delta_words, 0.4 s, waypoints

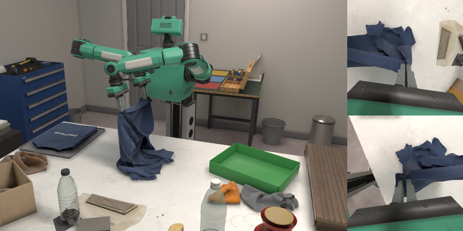R -148 540 1721, 22 97 -10, -46 1 -89, 8. L -249 542 1522, 18 98 -9, -45 0 -89, 2. Base. Camera 1687, 1 35 94, 100 -2 0

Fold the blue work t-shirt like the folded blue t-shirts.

R right 48 near 18 ccw 4 close 4 L right 65 near 27 ccw 4 close 1 B503480458
